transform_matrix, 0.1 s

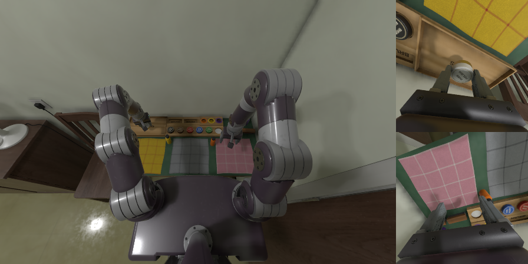R 384 -178 152, 6 -2 -100, 9 100 -1, 79. L 546 360 87, 23 7 -97, -30 95 0, 48. Base. Head 0 58. Camera 12 2 846, 53 0 -85, 0 -100 0
right matrix: -0.994 0.095 0.059 0.384 0.094 0.995 -0.019 -0.178 -0.060 -0.014 -0.998 0.152; gripper: 0.079
left matrix: -0.925 -0.304 0.227 0.546 -0.295 0.953 0.074 0.360 -0.238 0.002 -0.971 0.087; gripper: 0.048
base: 0.000 0.000 0.000
head: 0.002 1.010

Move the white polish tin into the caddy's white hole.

right matrix: -0.981 0.166 0.103 0.415 0.162 0.986 -0.044 -0.205 -0.109 -0.026 -0.994 0.152; gripper: 0.075
left matrix: -0.940 -0.252 0.228 0.546 -0.245 0.968 0.061 0.319 -0.236 0.002 -0.972 0.090; gripper: 0.045
